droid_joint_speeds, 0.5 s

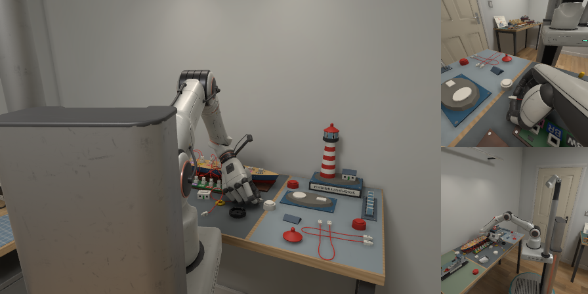R joints 4 60 73 -65 111 166, 565 -207 -1, -6 -58 -81, -100 5 3, 4, tips 25 48 154, 26 86 156, 9 62 105, -14 57 94, -30 56 85. Torso joints 554. Base. Camera -491 -192 534, 95 11 -29, 11 -99 -2

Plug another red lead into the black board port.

[0.00, -0.01, 0.02, 0.01, -0.02, 0.01, 1.00, -0.001, 0.011, -0.001, 0.001, -0.015, 0.000, 0.000, 0.000, 0.000, 0.000, 0.000, 0.000, 0.000, 0.000, 0.000, 0.000, 0.000, 0.000, 0.000]
